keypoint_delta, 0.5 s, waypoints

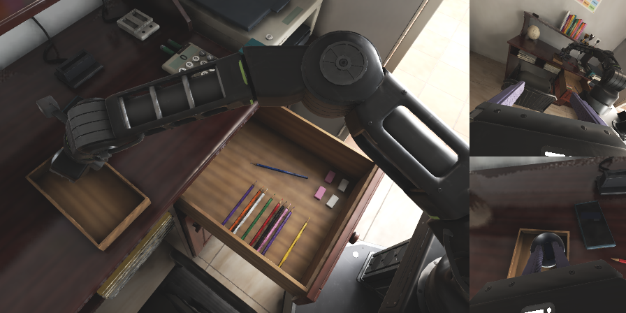R -314 596 297, -52 83 20, 36 0 93, 26. L 321 361 -448, -65 42 63, 60 -23 77, 110. Camera 792, 4 88 47, 100 -5 0

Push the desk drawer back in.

R515446496 L500500500500500500500500500
